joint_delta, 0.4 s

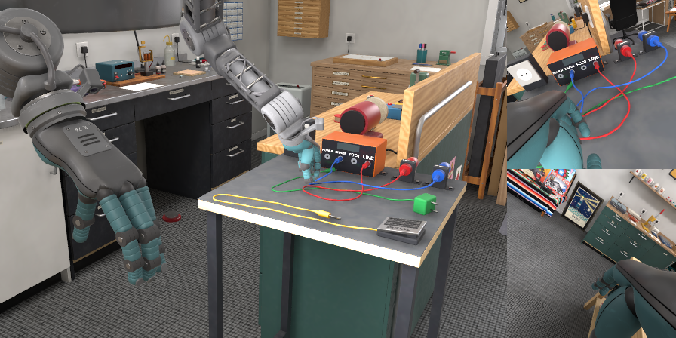R joints -6 89 -29 144 22 -57 76, 359 -288 248, 0 0 -100, 100 0 0, 96, tips 15 -12 123, 21 106 124, 4 106 125, -13 107 122. L joints -50 37 2 123 -10 -82 137, 198 463 63, 22 2 -98, 24 -97 3, 15, tips 17 -26 106, 17 -68 108, 7 -43 74, -10 -40 66. Torso joints 601. Base. Camera 760 -609 508, -54 78 -33, 82 58 1

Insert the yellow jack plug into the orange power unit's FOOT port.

R499500499499499501500500 L520537409502433526461499t499500500i500500500m500500499r500500500 B500500500
